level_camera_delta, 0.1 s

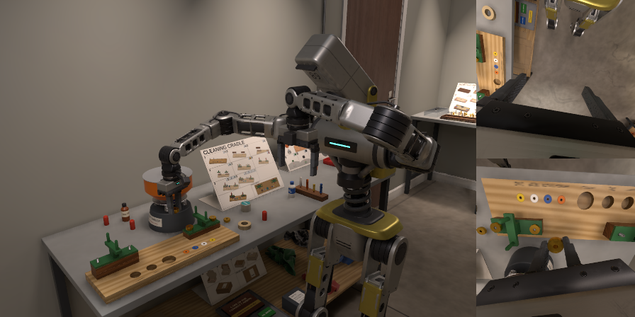R -250 603 1266, 0 100 0, -54 0 -84, 28. L 165 381 1069, 0 100 0, 67 0 -74, 110. Base. Camera 773, -1 31 95, 100 3 0

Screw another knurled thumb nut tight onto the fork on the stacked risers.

R501499500500500500490 L501500500500500500500 B553500501
